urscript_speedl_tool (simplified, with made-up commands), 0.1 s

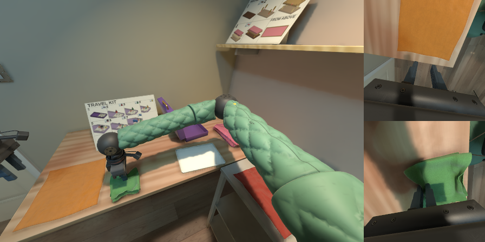R -265 528 339, 0 100 0, 35 0 -94, 8. L -594 392 267, 0 100 1, 32 0 -95, 33. Base. Camera 543, 0 54 84, 100 -1 0

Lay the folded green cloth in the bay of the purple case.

right: speedl(in_tool([0.000, 0.000, 0.000, 0.00, 0.00, 0.00]), a=5)
right: rq_move(240)
left: speedl(in_tool([0.000, 0.000, 0.000, 0.00, 0.00, 0.00]), a=5)
left: rq_move(179)
set_base([0.000, 0.000, 0.00])
